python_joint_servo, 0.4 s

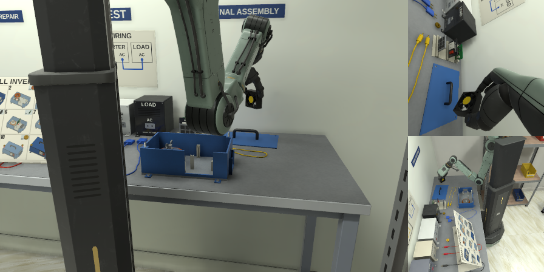R joints -45 8 124 19 -90 -66, 402 406 199, 49 12 -86, -30 95 -4, 35, tips 19 19 149, 19 93 150, 8 54 75, -14 52 67. Torso joints 699. Base. Camera -46 -611 381, 24 92 -30, 97 -25 0
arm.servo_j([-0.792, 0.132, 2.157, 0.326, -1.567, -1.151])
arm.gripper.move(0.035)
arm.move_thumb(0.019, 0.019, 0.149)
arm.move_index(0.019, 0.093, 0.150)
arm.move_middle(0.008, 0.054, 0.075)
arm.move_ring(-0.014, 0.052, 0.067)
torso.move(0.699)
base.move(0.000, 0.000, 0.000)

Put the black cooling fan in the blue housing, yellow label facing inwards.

arm.servo_j([-0.840, 0.115, 2.215, 0.270, -1.582, -1.070])
arm.gripper.move(0.020)
arm.move_thumb(0.022, 0.046, 0.143)
arm.move_index(0.023, 0.068, 0.145)
arm.move_middle(0.008, 0.053, 0.076)
